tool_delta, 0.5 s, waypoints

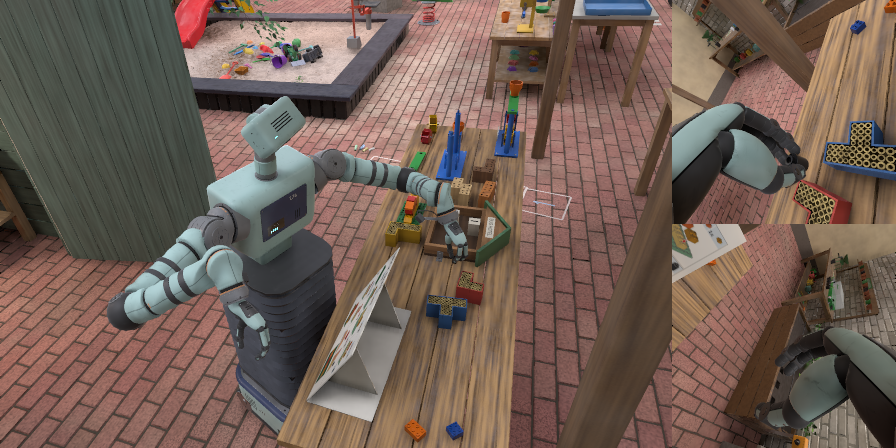R -257 865 716, -22 91 -34, 84 0 -54, 42, tips 13 12 104, 20 67 105, 5 67 105. L 294 1000 1146, 0 100 -1, -55 1 83, 8, tips 13 -27 104, 20 -48 105, 5 -48 105. Base. Camera 1946, -4 59 80, 100 7 0

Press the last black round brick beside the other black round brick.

R500500500500500500499t499500500i500500500 L381643471500499434492t501491497i499505498m500505498 B500500500
